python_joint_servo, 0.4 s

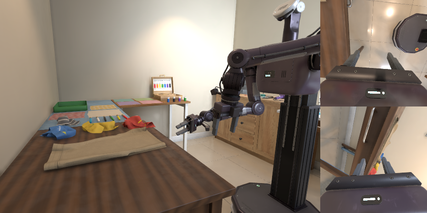R joints -8 -10 10 97 -9 -17 55, 601 -225 135, 95 2 -32, 27 45 85, 49. L joints 97 25 -107 74 -71 16 51, 573 109 227, 0 -16 -99, -100 0 0, 84. Torso joints 671. Base. Camera 1092 659 451, -38 -91 -17, -92 39 0
right.servo_j([-0.146, -0.167, 0.168, 1.698, -0.165, -0.297, 0.957])
right.gripper.move(0.049)
left.servo_j([1.697, 0.432, -1.870, 1.293, -1.237, 0.279, 0.889])
left.gripper.move(0.084)
torso.move(0.671)
base.move(0.000, 0.000, 0.000)

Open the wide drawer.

right.servo_j([-0.110, -0.156, 0.048, 1.514, -0.041, -0.071, 1.156])
right.gripper.move(0.046)
left.servo_j([1.708, 0.445, -1.892, 1.255, -1.246, 0.296, 0.837])
left.gripper.move(0.081)
